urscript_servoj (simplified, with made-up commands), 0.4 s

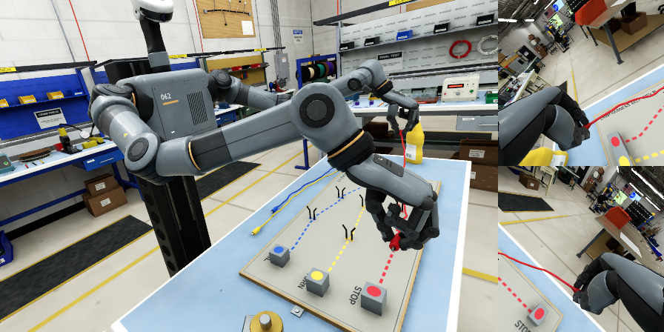R joints 59 26 -29 59 36 -69 20, 785 -191 193, -1 0 -100, 99 11 -1, 4, tips 17 37 123, 24 57 124, 6 57 124, -14 43 56. L joints 40 46 -18 79 39 -72 23, 715 385 195, 1 0 -100, -99 -11 -1, 4, tips 16 -32 123, 24 -52 124, 6 -53 124, -14 -43 57. Torso joints 619. Base. Camera 829 -554 454, -61 72 -35, 79 59 -16
right: servoj([1.0320, 0.4559, -0.5015, 1.0270, 0.6204, -1.2068, 0.3416])
right: rq_move(244)
right: set_thumb([0.017, 0.037, 0.123])
right: set_index([0.024, 0.057, 0.124])
right: set_middle([0.006, 0.057, 0.124])
right: set_ring([-0.014, 0.043, 0.056])
left: servoj([0.7005, 0.8064, -0.3108, 1.3790, 0.6879, -1.2648, 0.3990])
left: rq_move(245)
left: set_thumb([0.016, -0.032, 0.123])
left: set_index([0.024, -0.052, 0.124])
left: set_middle([0.006, -0.053, 0.124])
left: set_ring([-0.014, -0.043, 0.057])
set_torso([0.619])
set_base([0.000, 0.000, 0.0000])

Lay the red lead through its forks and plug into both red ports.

right: servoj([0.9441, 0.4241, -0.5187, 1.0615, 0.5199, -1.1623, 0.4779])
right: rq_move(255)
right: set_thumb([0.022, 0.072, 0.103])
right: set_index([0.022, 0.037, 0.114])
right: set_middle([0.006, 0.039, 0.114])
right: set_ring([-0.013, 0.043, 0.057])
left: servoj([0.6251, 0.7800, -0.3138, 1.3851, 0.6801, -1.1919, 0.3875])
left: rq_move(255)
left: set_thumb([0.022, -0.069, 0.105])
left: set_index([0.022, -0.031, 0.113])
left: set_middle([0.006, -0.035, 0.113])
left: set_ring([-0.013, -0.042, 0.058])
set_base([0.000, 0.000, -0.0003])
